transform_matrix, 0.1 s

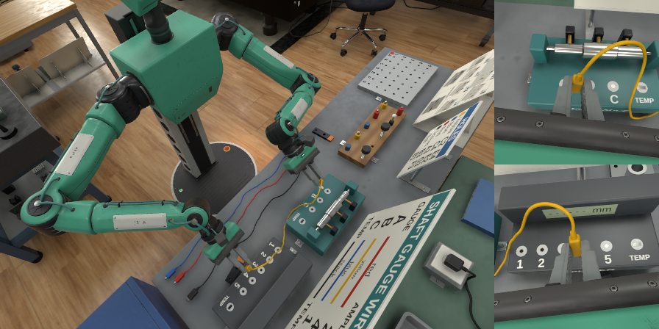R 705 -335 940, 73 1 -68, 8 -100 6, 13. L 704 24 938, 78 -1 -63, -9 -99 -9, 13. Base. Camera 903 -407 1726, -45 34 -82, 73 67 -11
right matrix: 0.680 0.076 0.730 0.705 0.099 -0.995 0.011 -0.335 0.727 0.064 -0.684 0.940; gripper: 0.013
left matrix: 0.621 -0.086 0.779 0.704 -0.127 -0.992 -0.008 0.024 0.773 -0.094 -0.627 0.938; gripper: 0.013
base: 0.000 0.000 0.000

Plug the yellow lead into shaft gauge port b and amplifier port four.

right matrix: 0.633 0.012 0.774 0.722 0.016 -1.000 0.003 -0.345 0.774 0.011 -0.633 0.934; gripper: 0.000
left matrix: 0.573 -0.021 0.819 0.721 -0.036 -0.999 0.000 0.007 0.819 -0.030 -0.574 0.932; gripper: 0.000
